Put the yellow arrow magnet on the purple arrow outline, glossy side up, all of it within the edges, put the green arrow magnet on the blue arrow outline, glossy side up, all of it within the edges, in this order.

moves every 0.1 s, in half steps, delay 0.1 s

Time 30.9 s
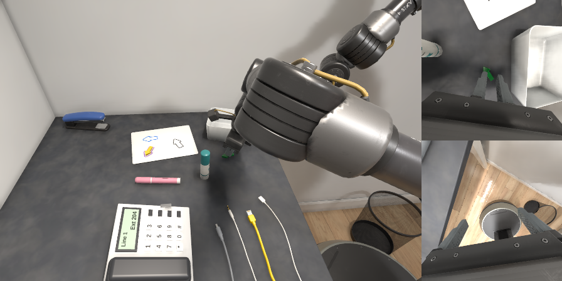C542 R585625399500600500568500573110e633515417 L521632387484593533551479583021e525542310

L492498501527584554500
L492500501521568550500
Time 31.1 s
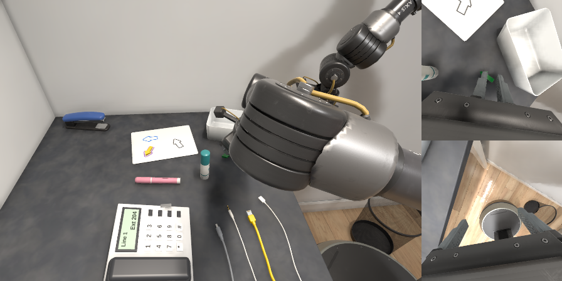C542 R585625400500600500569500573110e633515417 L521632387481586548577483561021e523544301

L492500501514546537500
L494500502508526522500
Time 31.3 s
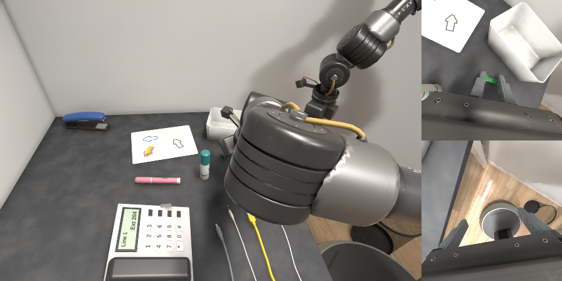C542 R585625399500600500568500573110e633515417 L520632387479579557590494542034e521548294

L498502501504512511500e495524481
L498500501502506506500
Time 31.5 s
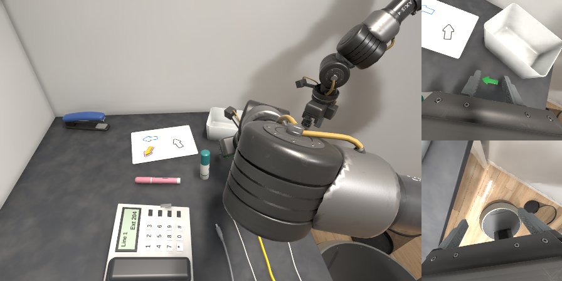C542 R585625400500600500568500573110e633515417 L520632387478576561593499535048e520550291

hold
hold
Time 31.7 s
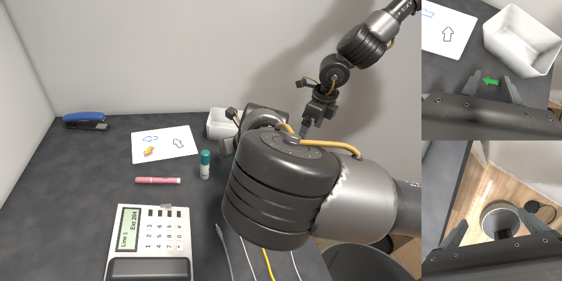C542 R585625400500600500568500573110e633515417 L519632387478576562594500534048e520553289

hold
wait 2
L500506500
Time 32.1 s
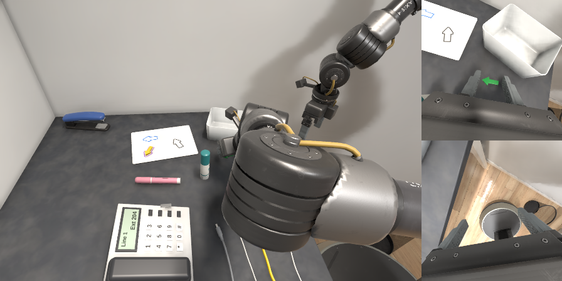C542 R585625400500600500568500573110e633515417 L519632387478576562594500534048e520553289

L501514502500502500500
L503518501
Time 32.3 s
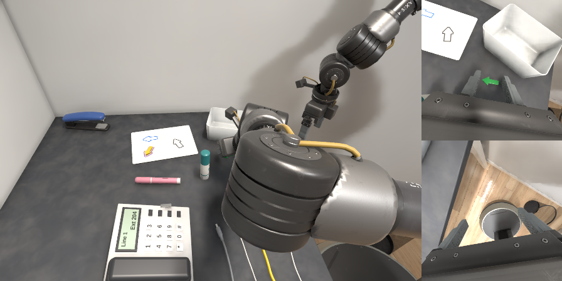C542 R585625400500600500568500573110e633515417 L519632387478576562594500534048e520553289

L502518499
L502512499
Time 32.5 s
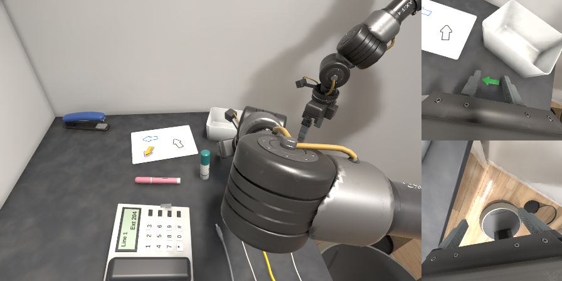C542 R585625400500600500568500573110e633515417 L519634387478576562594500533048e519554289

L500506500
hold
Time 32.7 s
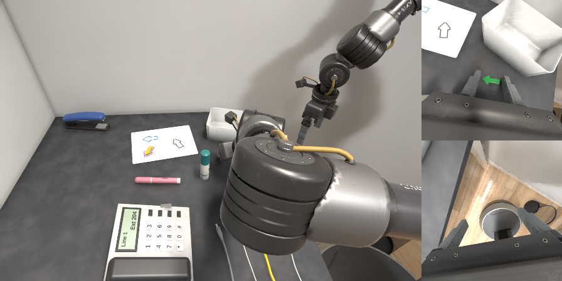C542 R585625400500600500568500573110e633515417 L520635387478576562594500533048e519555289

L500500500
L500500500500502500460
L500500500500502500460
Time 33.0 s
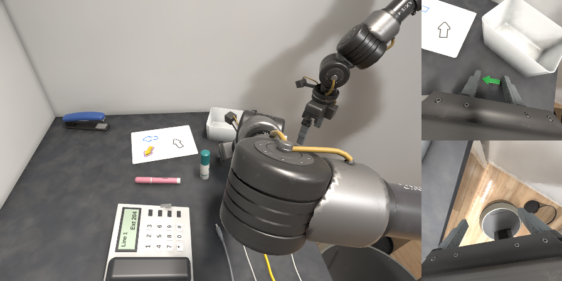C542 R585625400500600500568500573110e633515417 L520636387478576562594500533048e519555289

L500500500500500500460
L502500499500500500490
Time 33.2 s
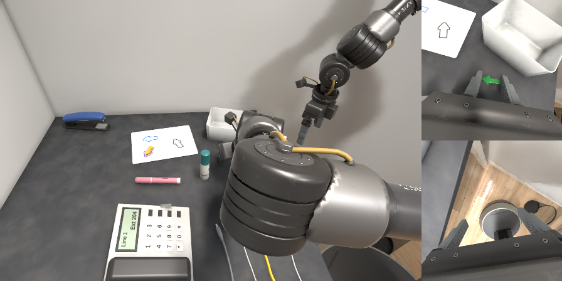C542 R585625400500600500568500573110e633515417 L519636387479576562595500532039e519556289

L502500499500500500490
L500500500500500500490
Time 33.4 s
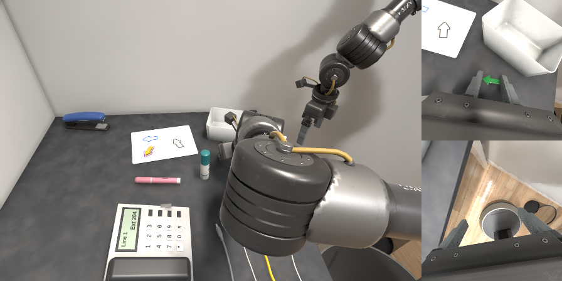C542 R585625400500600500568500573110e633515417 L520636387479576562595500532039e519556289

hold
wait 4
L500478500
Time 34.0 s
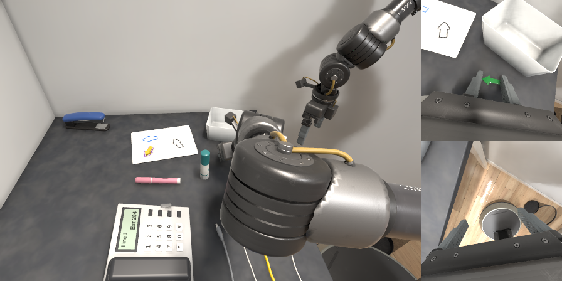C542 R585625400500600500568500573110e633515417 L519636387479576562595500532039e519556289

L500452500
L500418500
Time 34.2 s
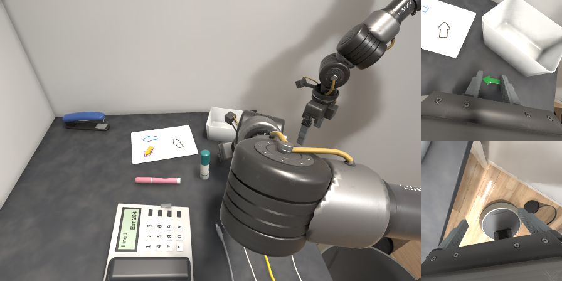C542 R585625400500600500568500573110e633515417 L519635387479576562595500532039e519555289

L493400503
L463406510500502500500
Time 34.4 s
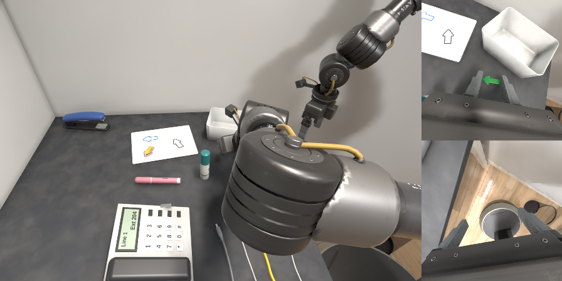C542 R585625400500600500568500573110e633515417 L519627387479575562595500532039e520551288

L429428520500504500500e509466495
L399460527e504484509
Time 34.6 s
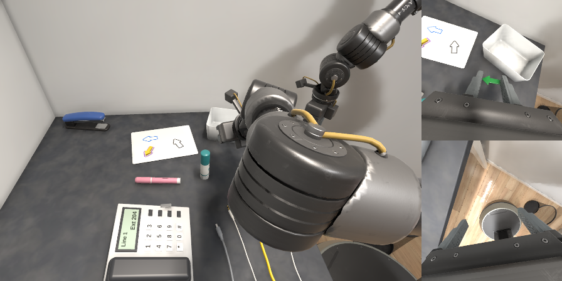C542 R585625399500600500568500573110e633515417 L517617388479575562595500532039e521546286

L388486531500504500500
L384508533
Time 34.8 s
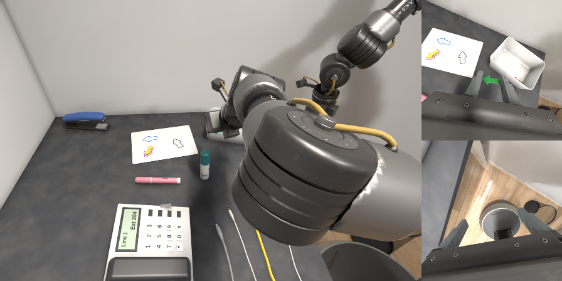C542 R585625399500600500569500573110e633515417 L508612390480575563595500530039e522544287

L384514533501504502500
L383520531
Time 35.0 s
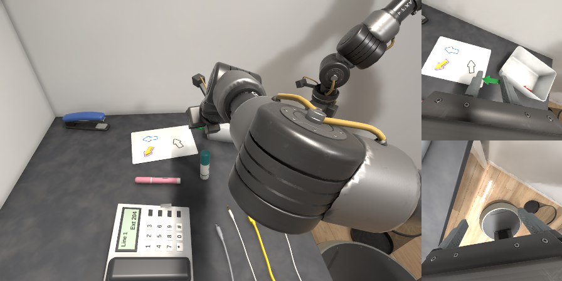C542 R585625400500600500569500573110e633515417 L496613394481576562596500529039e521545291

L383522531501502502500
L386528532503502501500
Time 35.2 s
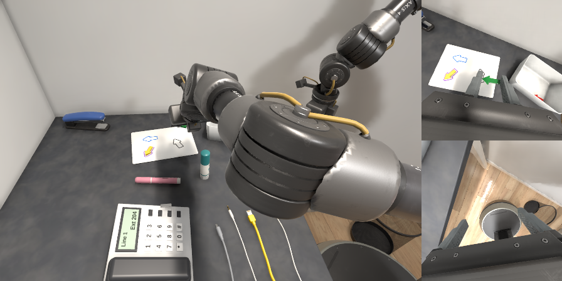C542 R585625400500600500568500573110e633515417 L485615397482576563596500528039e521548296

L390538531
L403552526500502500500
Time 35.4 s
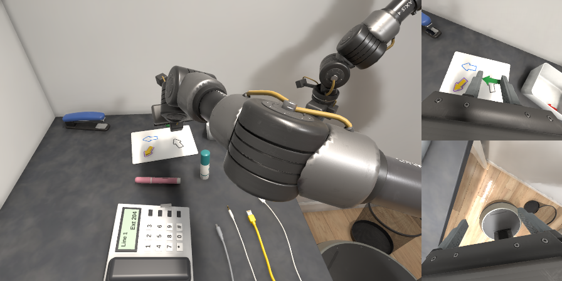C542 R585625399500600500568500573110e633515417 L473617400483575563596499527039e521552304

L420560521
L451554516
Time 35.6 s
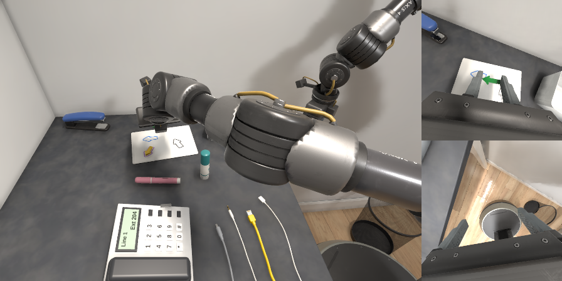C542 R585625400500600500568500573110e633515417 L463621403484575564597499526039e523559315

L478542508
L494524502
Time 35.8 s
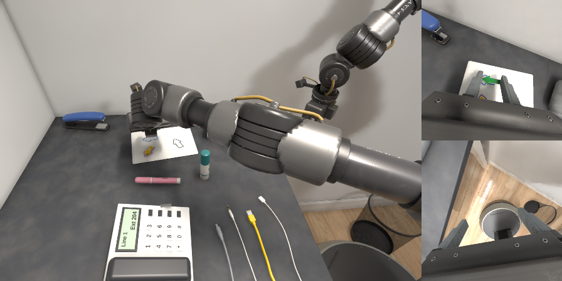C542 R585625400500600500568500573110e633515417 L457627404484576564597499525039e526567325

L498514501501500502500
L500506500
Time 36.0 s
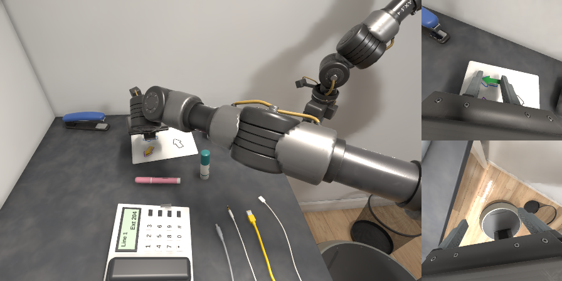C542 R585625400500600500568500573110e633515417 L457630405483575563597499526039e526569327

hold
hold
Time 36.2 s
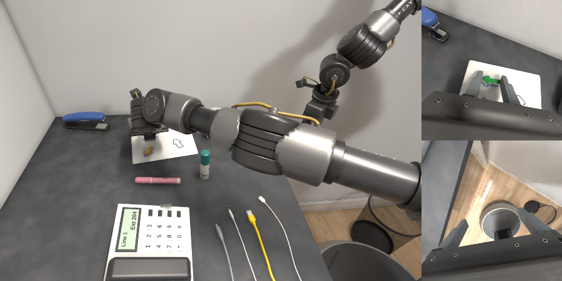C542 R585625399500600500568500573110e633515417 L456631405483575564597500526039e526570327

hold
hold
L500506500
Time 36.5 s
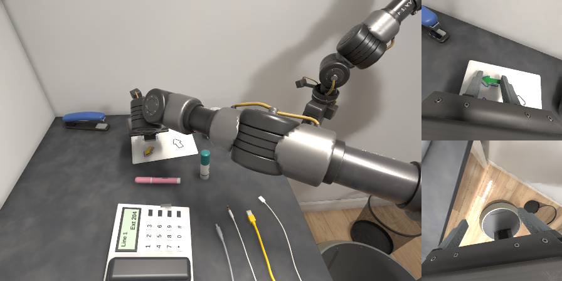C542 R585625400500600500568500573110e633515417 L456631405483575564597500526039e526570327

L498512501e501510504
L498518501e503514503
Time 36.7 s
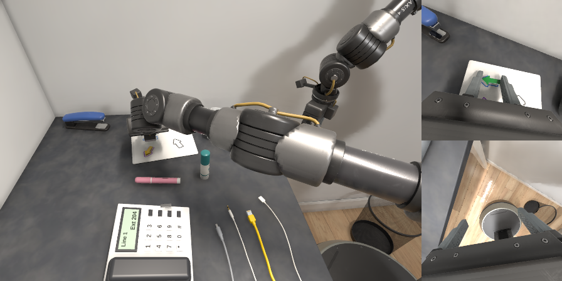C542 R585625400500600500569500573110e633515417 L456631405483575564597500526039e526570327

L498516501
L500512500
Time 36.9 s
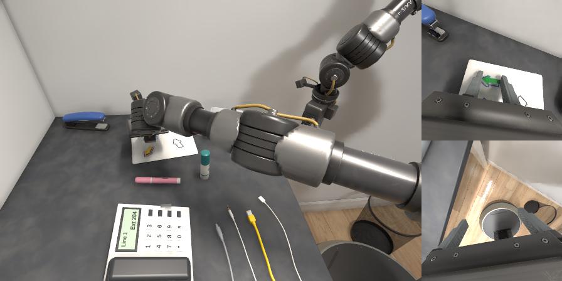C542 R585625400500600500568500573110e633515417 L456633405483575564597500526039e527572328

L500508500
L500506500
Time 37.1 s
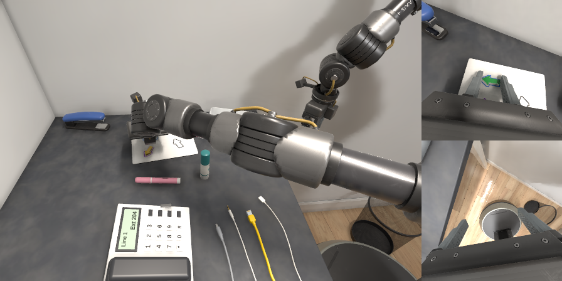C542 R585625400500600500568500573110e633515417 L456634405483575564597500526039e527573328

hold
hold
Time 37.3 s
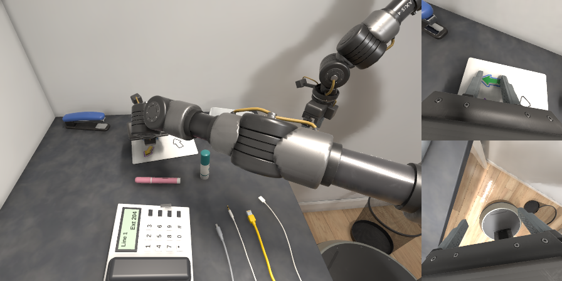C542 R585625400500600500568500573110e633515417 L456635405483575564597500526039e527573328

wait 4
L502500499500500500512
hold
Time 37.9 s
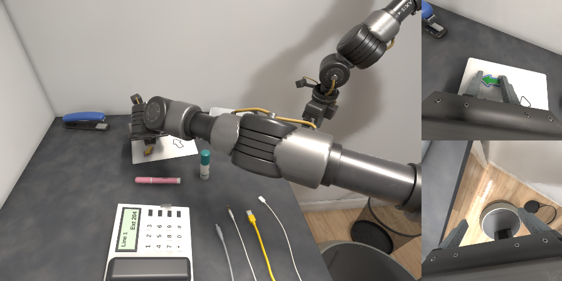C542 R585625400500600500568500573110e633515417 L456635405483575564597500526039e527574328

hold
hold
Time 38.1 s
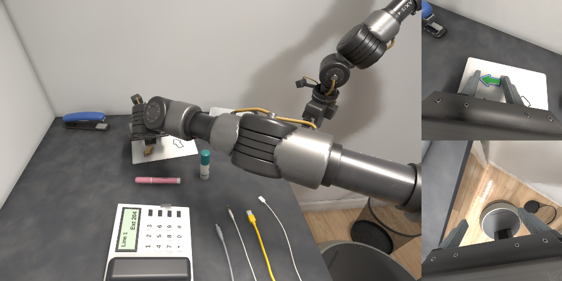C542 R585625400500600500568500573110e633515417 L456635405483575564597500526051e527573328

L500486500
L499462498
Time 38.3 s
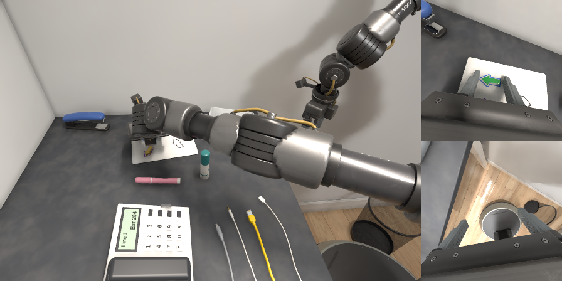C542 R585625400500600500568500573110e633515417 L456635405483575564597500526051e527573328

L507430489500500500529
L518400474
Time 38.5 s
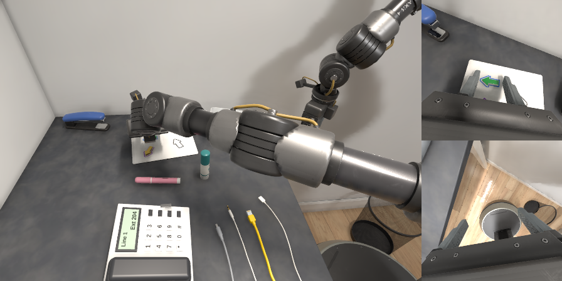C542 R585625400500600500568500573110e633515417 L456630404483575564597500526058e526571327

L531390458
L537402445
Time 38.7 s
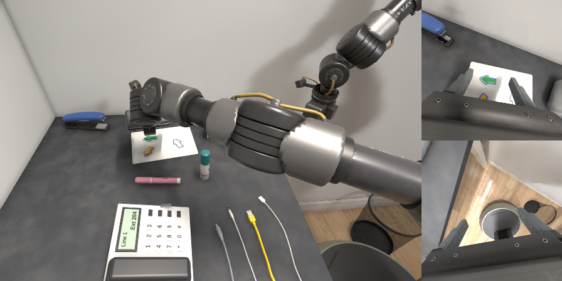C542 R585625400500600500568500573110e633515417 L458620402483575564597500526080e524562321

L533434451
L521464471
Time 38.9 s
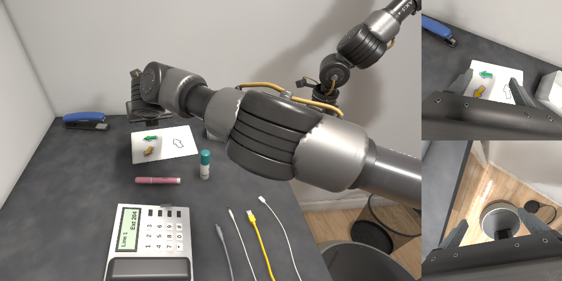C542 R585625399500600500568500573110e633515417 L462611396483575564597500526080e522553311

L510488488
hold
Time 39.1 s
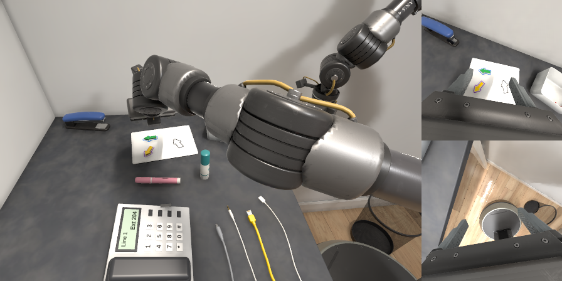C542 R585625399500600500568500573110e633515417 L464608394483575564597500526080e522549305

L502498499
hold
